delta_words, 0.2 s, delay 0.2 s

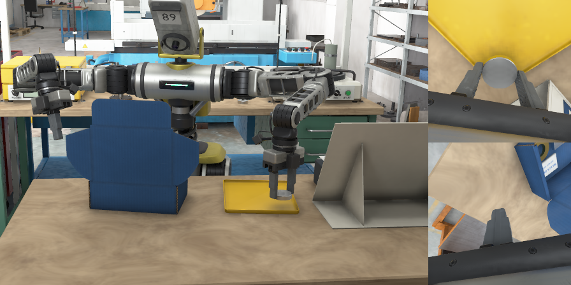R -438 420 1608, 22 93 -28, 85 -32 -41, 0. L 195 533 1485, 0 100 0, 78 0 63, 53. Base. Camera 1433, 1 26 97, 100 -2 0

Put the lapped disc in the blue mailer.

R right 0 L left 59 up 71 away 7 tipnear 2 cw 13 close 11 B500500500
